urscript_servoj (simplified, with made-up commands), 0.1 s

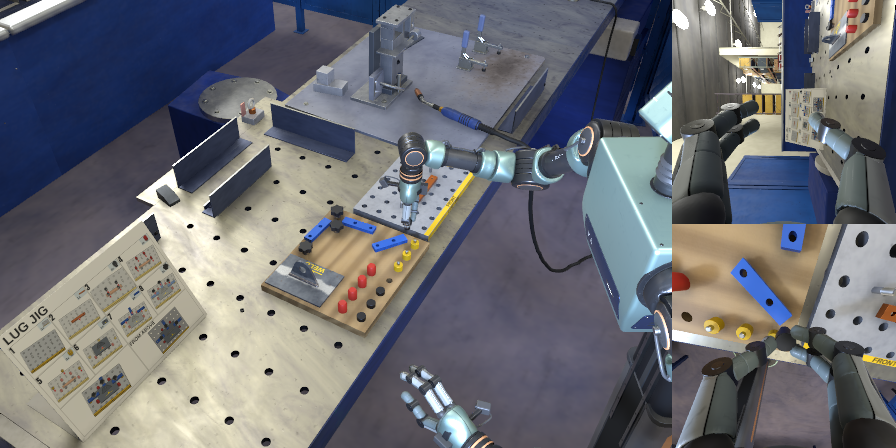R joints 12 42 97 43 -107 108, 461 -448 91, 0 0 -100, -24 -97 0, 13, tips 0 -16 144, 12 15 146, -12 14 146. L joints -15 42 116 125 -32 -85, 501 199 255, 65 -76 2, 5 2 -100, 55, tips 0 37 145, 12 -35 146, -12 -35 146. Torso joints 927. Base. Camera 589 884 1283, 4 -74 -67, -100 -3 -3
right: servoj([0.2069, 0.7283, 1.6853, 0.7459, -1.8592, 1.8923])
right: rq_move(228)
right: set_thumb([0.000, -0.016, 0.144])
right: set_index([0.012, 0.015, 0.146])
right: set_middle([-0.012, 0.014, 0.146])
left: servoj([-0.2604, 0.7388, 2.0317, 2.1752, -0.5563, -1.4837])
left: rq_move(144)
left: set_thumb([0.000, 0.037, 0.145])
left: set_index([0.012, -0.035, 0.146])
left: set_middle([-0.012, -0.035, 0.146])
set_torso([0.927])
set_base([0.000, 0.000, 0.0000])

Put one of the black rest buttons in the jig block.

right: servoj([0.1159, 0.9326, 1.6168, 0.9357, -1.7128, 2.0861])
right: rq_move(255)
right: set_thumb([0.000, 0.004, 0.135])
right: set_index([0.012, -0.003, 0.139])
right: set_middle([-0.012, 0.000, 0.140])
left: servoj([-0.2611, 0.7400, 2.0334, 2.1714, -0.5544, -1.4804])
left: rq_move(143)
left: set_index([0.012, -0.036, 0.146])
left: set_middle([-0.012, -0.036, 0.146])
set_base([0.000, 0.000, 0.0004])
